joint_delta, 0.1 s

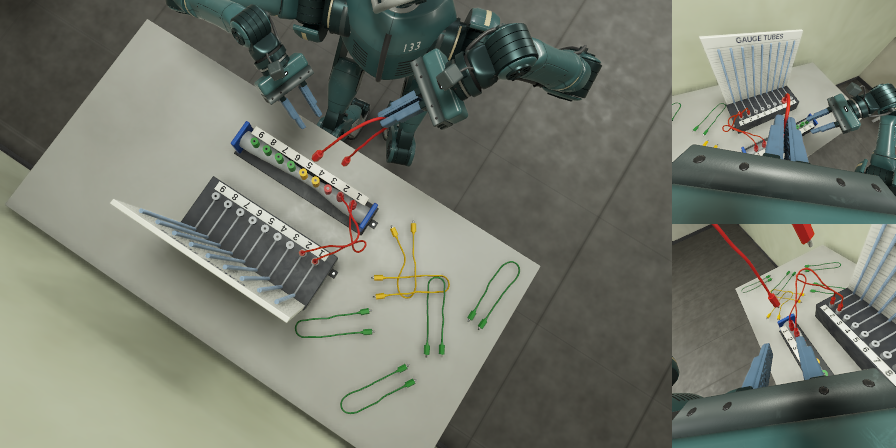R joints 130 58 -83 113 -60 65 11, 400 -109 325, 45 65 -61, 82 -57 -1, 34. L joints 147 32 -89 71 -48 74 2, 429 55 511, 48 -68 -55, -82 -58 0, 4. Torso joints 195. Base. Camera 715 54 1187, -12 -4 -99, -30 95 0

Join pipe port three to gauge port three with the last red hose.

R500499500500499500500500 L499501500500500500499496 B482474543
